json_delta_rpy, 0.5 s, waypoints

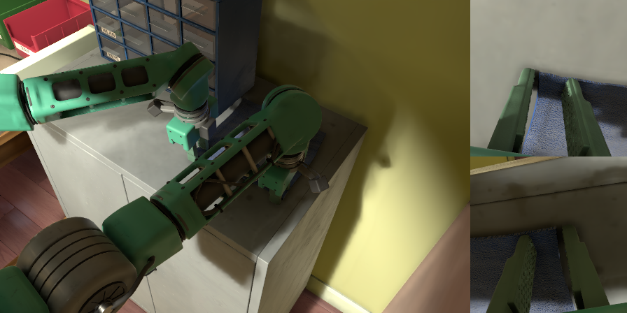R 560 -312 902, 12 1 -99, -99 -8 -12, 28. L 544 -113 902, 12 1 -99, 99 8 12, 28. Base. Camera 75 -512 1573, 57 37 -74, 58 -81 5

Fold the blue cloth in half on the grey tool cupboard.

{"right": {"position": {"x": 0.2, "y": 1.1, "z": -4.5}, "rotation": {"roll": 0.0, "pitch": -0.1, "yaw": 0.0}, "grip": 0.06}, "left": {"position": {"x": -0.2, "y": 0.4, "z": -3.5}, "rotation": {"roll": 0.3, "pitch": -0.1, "yaw": 0.0}, "grip": 0.18}, "base": {"forward": 0.0, "left": 0.1, "turn_left": 0.0}}
